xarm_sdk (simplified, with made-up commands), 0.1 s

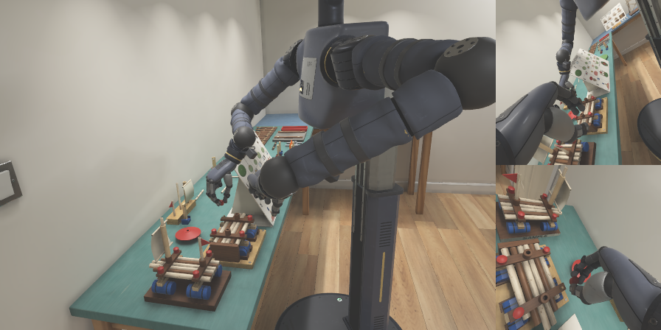R 407 -35 148, 0 0 -100, 97 24 0, 7, tips 15 37 124, 24 61 125, 6 56 125, -10 42 56, -22 42 51. L 297 282 268, 0 -39 -92, 1 92 -39, 20, tips 15 -29 125, 23 -64 125, 7 -65 125, -10 -40 66, -21 -39 60. Base. Camera 429 975 620, -11 -94 -33, -99 14 -7
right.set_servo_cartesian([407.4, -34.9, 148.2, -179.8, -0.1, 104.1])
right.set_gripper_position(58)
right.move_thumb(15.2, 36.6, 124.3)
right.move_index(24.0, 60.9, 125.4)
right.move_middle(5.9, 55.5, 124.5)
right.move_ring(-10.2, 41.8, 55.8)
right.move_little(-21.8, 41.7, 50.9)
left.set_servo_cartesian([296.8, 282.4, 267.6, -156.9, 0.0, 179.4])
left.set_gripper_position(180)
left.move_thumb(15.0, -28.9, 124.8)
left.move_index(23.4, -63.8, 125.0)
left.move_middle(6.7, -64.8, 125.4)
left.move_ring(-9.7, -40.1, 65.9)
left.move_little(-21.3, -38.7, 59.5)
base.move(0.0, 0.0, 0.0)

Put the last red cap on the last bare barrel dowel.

right.set_servo_cartesian([407.2, -35.5, 129.5, -180.0, 0.1, 103.3])
right.set_gripper_position(0)
right.move_thumb(16.0, 44.8, 121.5)
right.move_index(22.6, 53.8, 123.3)
right.move_middle(6.0, 54.2, 123.8)
right.move_ring(-10.0, 41.7, 56.4)
right.move_little(-21.3, 41.3, 51.7)
left.set_servo_cartesian([296.7, 282.8, 267.3, -156.9, 0.0, 179.4])
left.move_thumb(15.2, -29.2, 124.8)
left.move_middle(6.7, -64.7, 125.5)
left.move_ring(-9.8, -40.4, 66.1)
left.move_little(-20.8, -38.8, 58.8)
